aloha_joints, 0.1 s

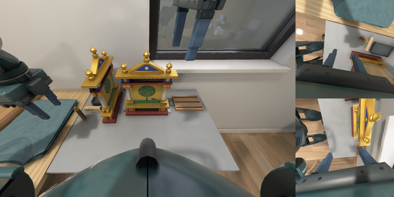R joints 130 28 -89 94 -52 105 -27, 372 -88 406, 0 1 -100, 99 14 1, 80. L joints 116 81 -96 128 -74 103 -41, 317 328 230, 0 0 -100, 100 1 0, 48. Torso joints 303. Base. Head 0 46. Camera 110 0 493, 70 0 -72, 0 -100 0
[2.019, 1.422, -1.668, 2.237, -1.296, 1.800, -0.713, 0.44, 2.273, 0.487, -1.561, 1.640, -0.911, 1.831, -0.465, 0.72, 0.303, 0.000, 0.000, 0.000, -0.001, 0.798]

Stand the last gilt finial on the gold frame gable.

done
